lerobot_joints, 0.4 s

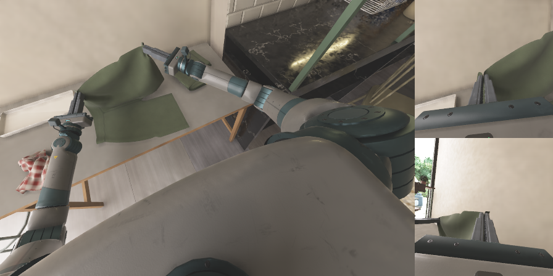R joints 41 31 -50 87 -165 -6 -145, 804 -76 281, 73 66 18, 67 -74 0, 4. L joints 21 34 -26 86 -56 0 95, 804 301 169, 95 -31 4, -31 -95 -1, 6. Torso joints 693. Base. Head -28 65. Camera 110 -28 686, 37 -20 -91, -46 -89 0
{"right_j1.pos": 41.2, "right_j2.pos": 31.3, "right_j3.pos": -49.8, "right_j4.pos": 87.3, "right_j5.pos": -165.1, "right_j6.pos": -5.9, "right_j7.pos": -145.3, "right_grip.pos": 3, "left_j1.pos": 21.4, "left_j2.pos": 34.3, "left_j3.pos": -25.8, "left_j4.pos": 85.8, "left_j5.pos": -55.9, "left_j6.pos": -0.4, "left_j7.pos": 94.6, "left_grip.pos": 5, "t1.pos": 693.3, "forward.pos": 0.0, "left.pos": 0.0, "turn_left.pos": 0.0, "pan.pos": -27.5, "tilt.pos": 64.8}

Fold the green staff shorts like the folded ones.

{"right_j1.pos": 41.1, "right_j2.pos": 31.2, "right_j3.pos": -49.6, "right_j4.pos": 87.3, "right_j5.pos": -165.1, "right_j6.pos": -5.9, "right_j7.pos": -145.4, "right_grip.pos": 4, "left_j1.pos": 21.3, "left_j2.pos": 34.0, "left_j3.pos": -25.4, "left_j4.pos": 85.7, "left_j5.pos": -56.0, "left_j6.pos": 0.0, "left_j7.pos": 94.5, "left_grip.pos": 5, "t1.pos": 693.4, "forward.pos": -0.1, "left.pos": 0.0, "turn_left.pos": 0.0, "pan.pos": -27.5, "tilt.pos": 64.8}
